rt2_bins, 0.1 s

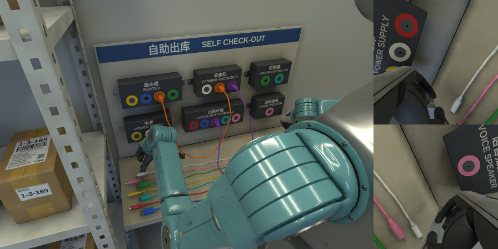R 526 -303 47, -5 -43 -90, 100 -10 -1, 10, tips 17 29 107, 18 65 108, 6 43 74. L 586 333 48, 4 45 -89, -100 9 0, 11, tips 18 -29 106, 17 -65 107, 6 -44 74. Base. Camera -62 400 625, 78 -30 -54, -38 -93 -2

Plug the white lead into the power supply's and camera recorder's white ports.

0 128 128 126 128 128 128 229 128 128 128 128 128 128 128 128 128 128 128 126 128 128 128 226 128 128 128 128 128 128 128 128 128 128 128 128
